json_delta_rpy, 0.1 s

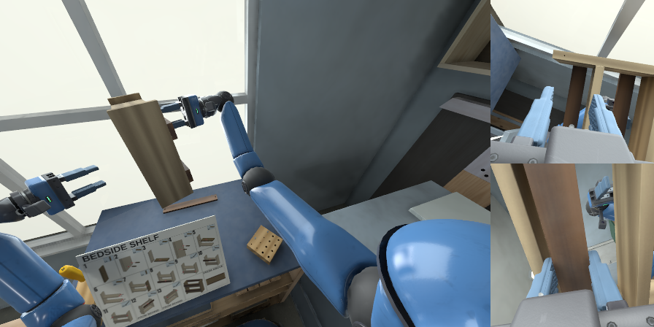R 630 74 1425, -34 94 -2, -17 -8 -98, 39. L 596 301 1286, 64 -75 -18, 21 -6 98, 45. Base. Head -18 40. Camera 113 -25 1641, 73 -24 -64, -31 -95 0

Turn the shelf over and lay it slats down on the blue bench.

{"right": {"grip": 0.00}, "left": {"position": {"x": -3.7, "y": -19.4, "z": 9.2}, "rotation": {"roll": -1.9, "pitch": -0.8, "yaw": -3.5}}}
